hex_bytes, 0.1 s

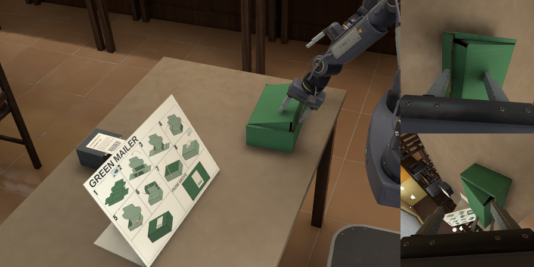R 351 906 1486, -82 50 -27, 57 75 -33, 86. L 230 981 1255, -41 90 14, -85 -43 30, 62. Base. Camera 1093, -5 64 77, 100 8 0

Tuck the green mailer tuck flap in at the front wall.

80080080080080080036D7F77E18228DB7FE7FF6FB800800800
